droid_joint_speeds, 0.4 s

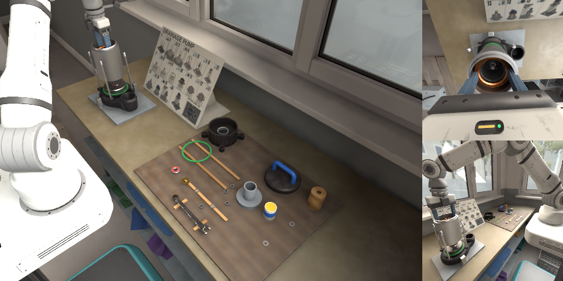R joints -49 42 72 0 65 49, 486 493 265, 1 0 -100, 0 -100 0, 67. Torso joints 563. Base. Camera 45 -650 809, 49 55 -68, 74 -67 -1

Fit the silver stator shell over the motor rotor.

[0.00, 0.07, 0.08, 0.00, -0.15, 0.00, 0.29, 0.000, 0.000, 0.000, 0.000]
